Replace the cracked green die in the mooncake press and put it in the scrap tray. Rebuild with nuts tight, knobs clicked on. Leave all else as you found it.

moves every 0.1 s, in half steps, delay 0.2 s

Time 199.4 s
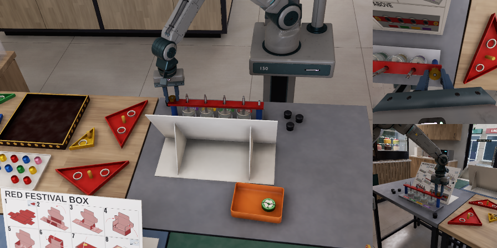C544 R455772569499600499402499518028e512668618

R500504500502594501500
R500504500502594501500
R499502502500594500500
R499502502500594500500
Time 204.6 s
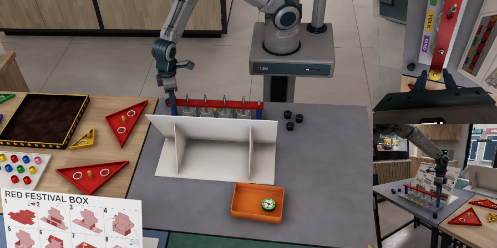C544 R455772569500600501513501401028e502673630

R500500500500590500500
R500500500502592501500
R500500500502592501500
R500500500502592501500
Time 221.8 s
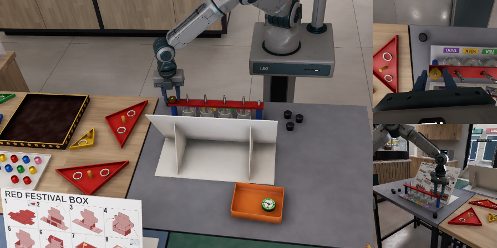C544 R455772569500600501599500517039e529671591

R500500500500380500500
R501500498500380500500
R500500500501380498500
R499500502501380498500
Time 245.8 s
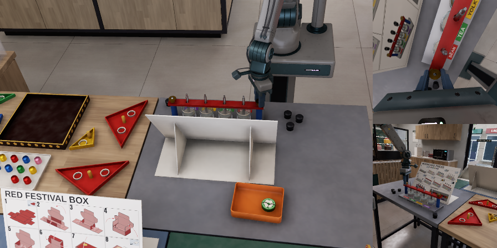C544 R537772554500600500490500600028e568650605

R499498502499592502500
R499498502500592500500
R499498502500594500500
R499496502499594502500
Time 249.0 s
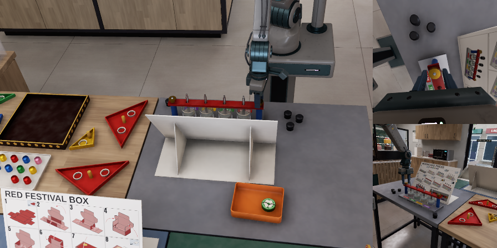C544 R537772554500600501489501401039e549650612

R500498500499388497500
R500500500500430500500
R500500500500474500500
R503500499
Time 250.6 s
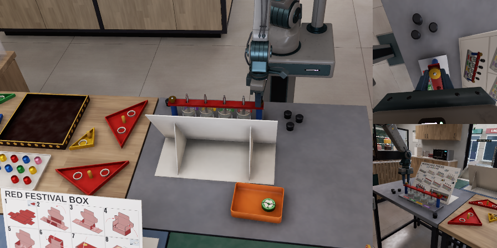C544 R537772554500600500456500410029e552649611

R498500499499594502500
R499500497499592502500
R498500499500592500500
R498500499500592500500
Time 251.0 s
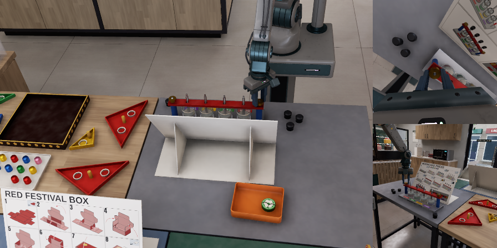C544 R537772554500600500409500459029e556649609

R498498499501592503500
R498498499500592500500
R496498498500594500500
R498498499499594502500
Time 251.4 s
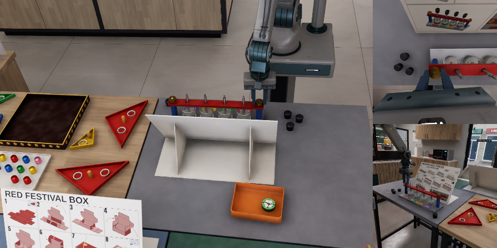C544 R537772554500600501403500526029e560649608

R498498499499592502500
R498498499499592502500
R498498499499592502500
R497498501499592502500
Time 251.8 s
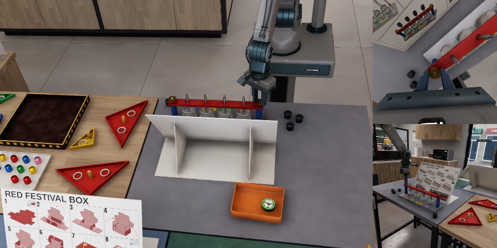C544 R537772554501600500442501582029e564649607

R497498501500592500500
R497498501500594500500
R499498502501594503500
R499496502501592503500
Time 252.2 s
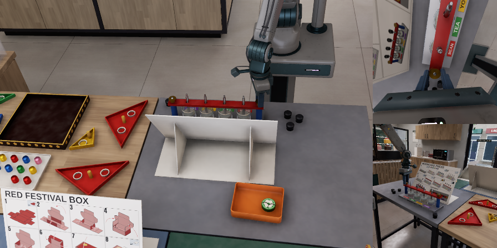C544 R538772554501600499507501600029e568649605

R499496502499592502500
R499496502499592502500
R499496502499592502500
R499496502499592502500
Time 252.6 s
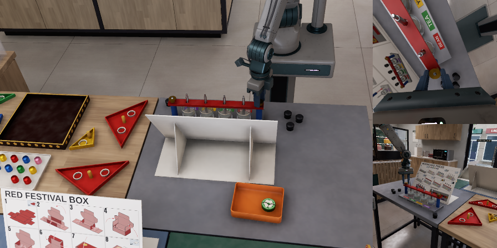C544 R538772554500600499569500572029e573650604

R500496500500590500500
R500496500500562500500
R500496500500526500500
hold
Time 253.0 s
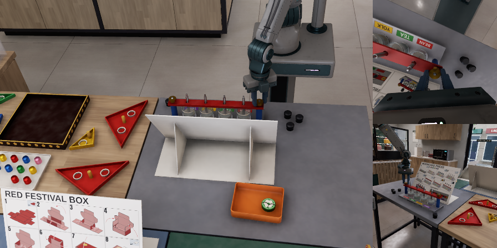C544 R537772554500600499599500514029e578652601

hold
R499496502502450501510
R499496502502400501500
R499498502502380501500
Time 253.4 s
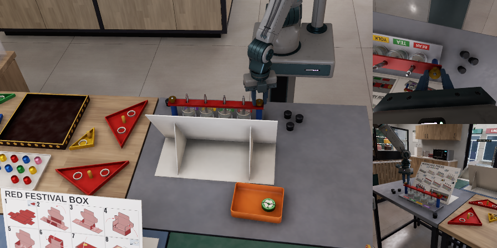C544 R537772554500600499599500513029e577651602

R497502501501380498500
R497502501501380498500
R497500501501378498500
R500500500502378501500
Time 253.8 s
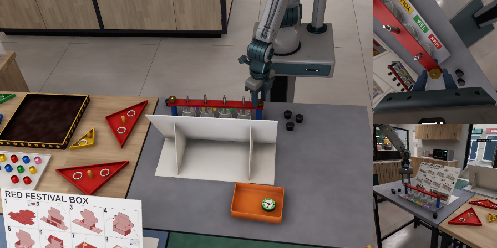C544 R537772554500600500553500585039e570650604

R500500500500380500500
R502500501501380498500
R500500500501380498500
R500500500501380498500
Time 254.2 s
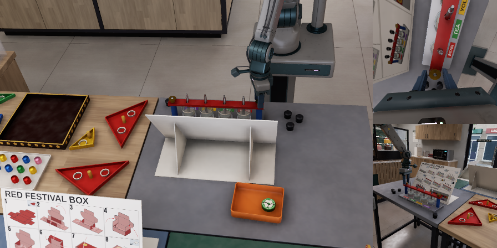C544 R537772554499600500467500594039e565649607

R500500500501380498500
R500500500500380500500
R500500500500380500500
R500500500501380498500
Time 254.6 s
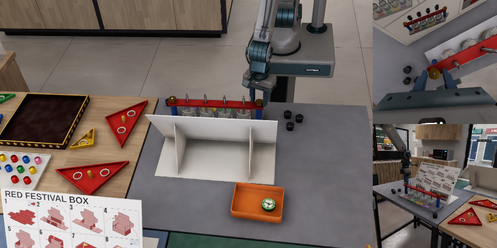C544 R537772554500600500406500533039e559649608

R500500500501380498500
R500500500500380500500
R502500501500380500500
R500500500501380498500
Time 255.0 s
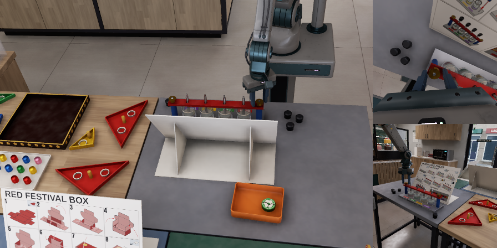C544 R537772554500600500415500447039e554649610

R500500500501380498500
R500500500499380497500
R502500501498378499500
R500500500498378499500
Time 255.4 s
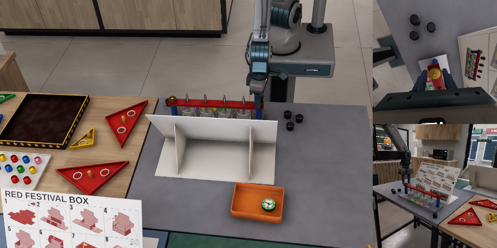C544 R537772554499600501488500401039e549650612

R500500500500388500500
R500500500500430500500
hold
hold
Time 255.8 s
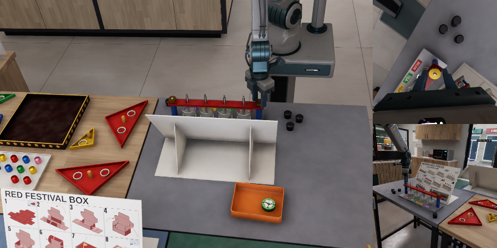C544 R537772554499600500566501425039e544651614

R500500500500500500500
hold
R500500500500506500461
R500500500500540500500
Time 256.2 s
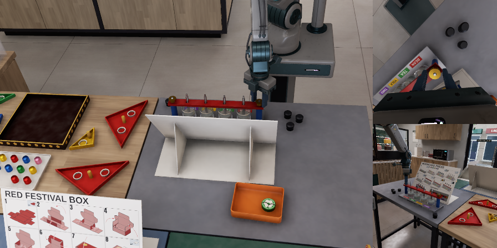C544 R537772554499600500569501428039e544651614

R500500500500574500500
R500500500500590500500
R500500500500592500500
R500500500500592500500
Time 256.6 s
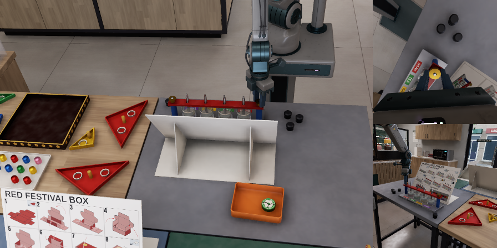C544 R537772554499600500531500405029e547650613

R500500500500592500500
R500500500502592501500
R500498500502592501500
R498498499502592501500
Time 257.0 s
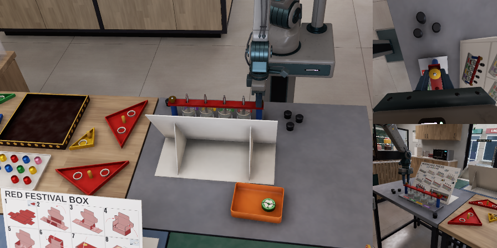C544 R537772554500600500464500407029e551649611

R498498499500594500500
R498498499499594502500
R498498499499592502500
R498498499499592502500
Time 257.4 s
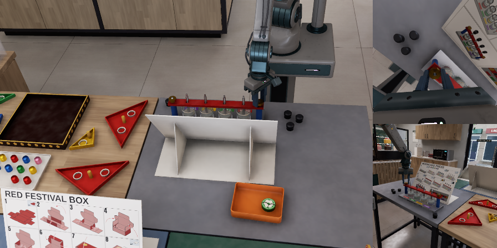C544 R537772554500600500412500452029e555649610

R498498499499592502500
R498498499499592502500
R498498499501592503500
R498498499501592503500
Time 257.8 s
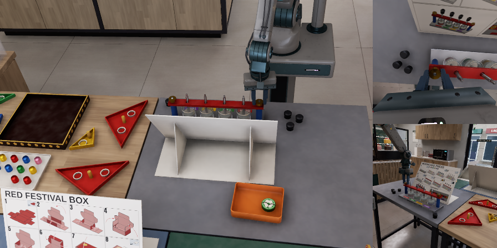C544 R537772554500600500402500518029e559649609

R500498500499592502500
R500498500499592502500
R500498500499592502500
R499498502500594500500
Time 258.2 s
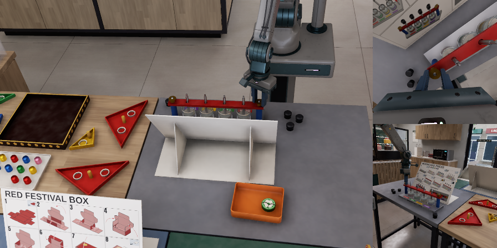C544 R537772554500600500435500576029e563649607

R497498501500594500500
R499498502500592500500
R499498502499592502500
R499498502499592502500
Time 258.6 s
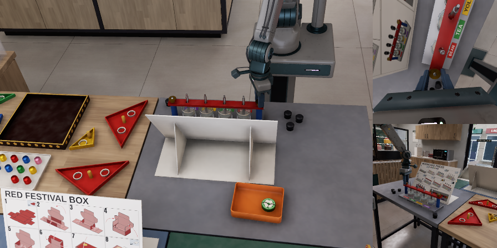C544 R537772554500600500499500600029e567649605

R499496502499592502500
R500496500500592500500
R500496500500594500500
R499496502499594502500
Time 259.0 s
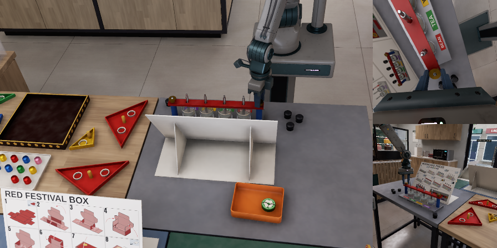C544 R537772554500600500563500578029e572650604

R500496500499592502500
R500496500499590502500
R500496500499562502500
hold
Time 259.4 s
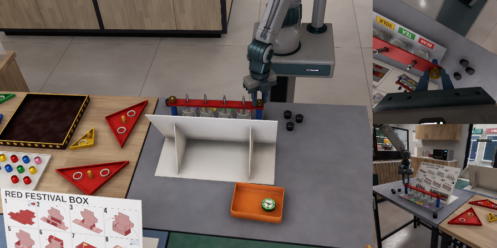C544 R537773554500600500598500520029e577651601

hold
R499496502500450500510
R497498501502400501500
R497498501502380501500
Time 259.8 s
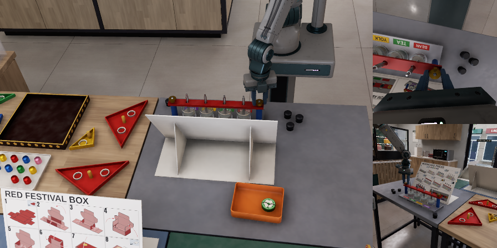C544 R537772554500600500597500523034e577651602

R498500499500380500500
R498500499501380498500
R497502501503380499500
R500502500501380498500
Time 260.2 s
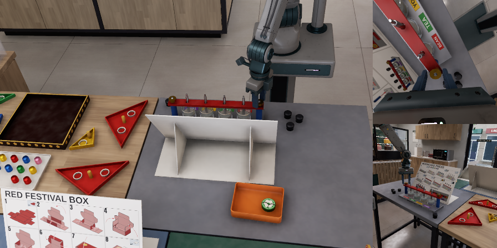C544 R537772554499600500543500590039e570650604

R500500500501380498500
R500498500500380500500
R500500500500380500500
R500500500501380498500
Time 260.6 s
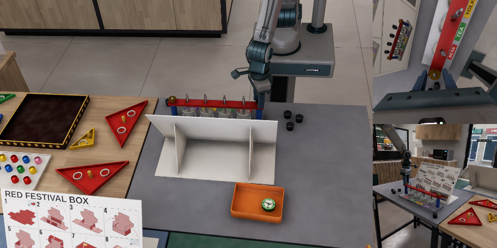C544 R537772554499600500457500590039e564649606

R500500500501380498500
R500500500501380498500
R502500501500380500500
R500500500500378500500
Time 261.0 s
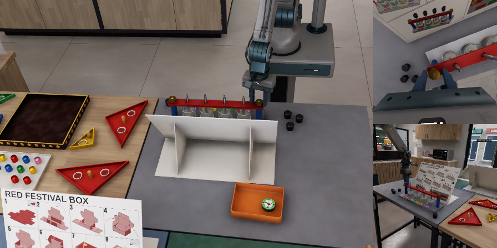C544 R537772554500600500403500522039e559649608

R500500500500378500500
R500500500501380498500
R500500500501380498500
R500500500500380500500
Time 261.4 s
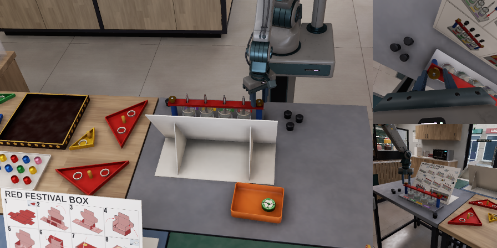C544 R537772554499600500422500438039e554649610

R500500500500380500500
R502500501500380500500
R500500500499380497500
R500500500499380497500
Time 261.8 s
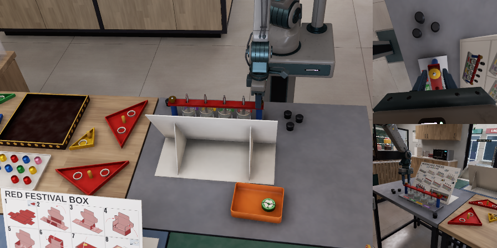C544 R537772554499600500500500400039e548650612

R500500500500388500500
R500500500500430500500
R500500500500474500500
hold
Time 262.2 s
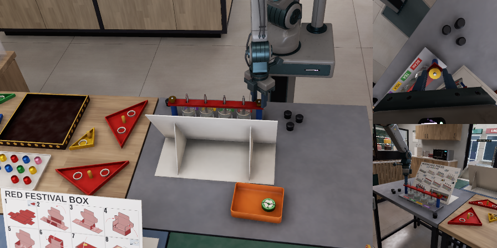C544 R537772554499600500568501427039e543651614

hold
R500500500500508500461
R500500500500540500500
R500500500500574500500
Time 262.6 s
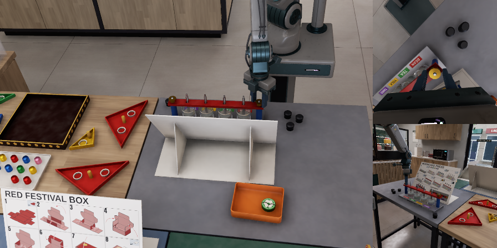C544 R537772554499600500568501427030e543651614

R500500500500590500500
R500500500500592500500
R500500500500592500500
R500500500500592500500
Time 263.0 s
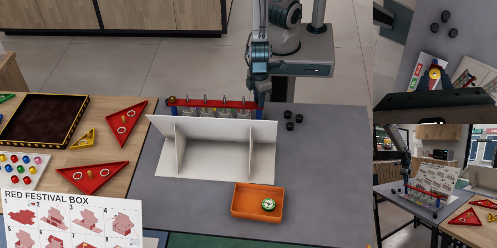C544 R537772554500600500514500401027e547650612

R500498500499592502500
R499498497499592502500
R498498499500592500500
R498500499500594500500
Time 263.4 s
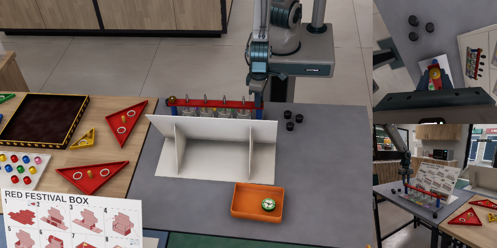C544 R537772554500600500448500415027e552649611

R498498499500594500500
R498498499500592500500
R498498499500592500500
R498498499499592502500
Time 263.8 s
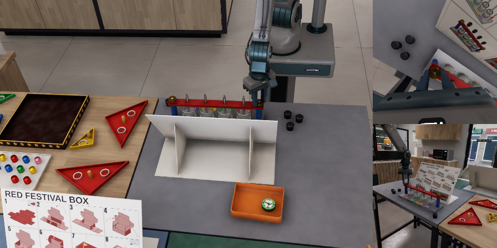C544 R537772554500600499405500467027e556649610

R498498499499592502500
R496498498499594502500
R496498498499582502500
R496498500499546502500
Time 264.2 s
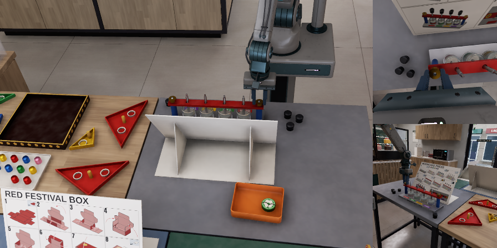C544 R537772554500600499406500535027e560649608

hold
R496498500499502502500
hold
hold
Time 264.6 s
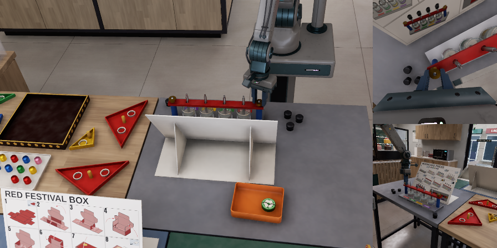C544 R537773554500600499416500554027e561649608

R496498500499522502500
R496498500499546502500
R496498500499556502500
R496498500499558502500
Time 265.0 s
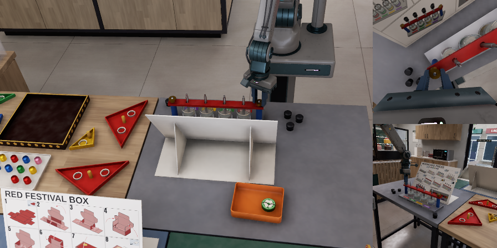C544 R537773554500600499426501567027e562649608

R496498500499558502500
R496498500499558502500
R496498500499558502500
R495498502499558502500
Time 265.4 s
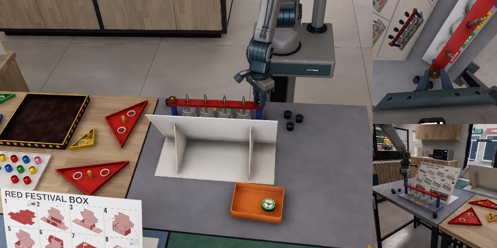C544 R538773554500600499461501592027e565649607

R495498502499558502500
R495498502499558502500
R495496502499558502500
R495496502499558502500
